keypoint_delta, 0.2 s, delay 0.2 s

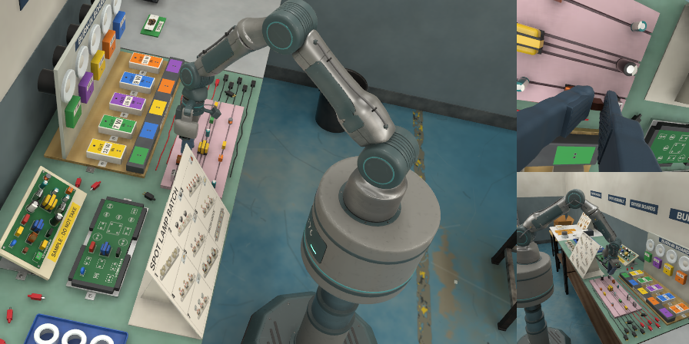R -6 1420 1392, -3 97 -26, -14 -26 -95, 12. Base. Camera 1523, 11 73 68, 99 -15 0

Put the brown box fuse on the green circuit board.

R423500430497499495498501504
